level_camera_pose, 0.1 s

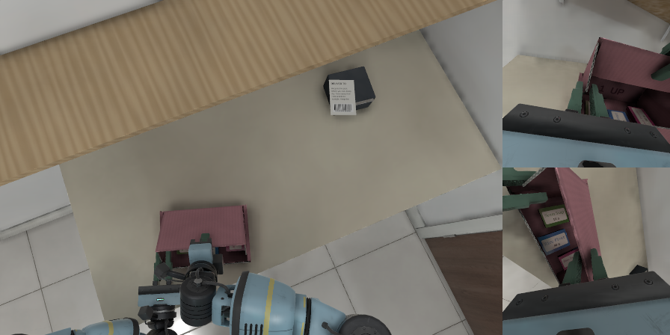R -105 905 35, -4 83 56, -6 -56 83, 18. L -222 967 3, -5 7 100, 100 0 5, 14. Base. Camera 1069, 1 97 24, 100 -1 0
R474726259496583556494444583018 L445742251495507600600500505014 B500500500

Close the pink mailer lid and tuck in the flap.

R474727259496583556495444583017 L444740243495508600600499505014
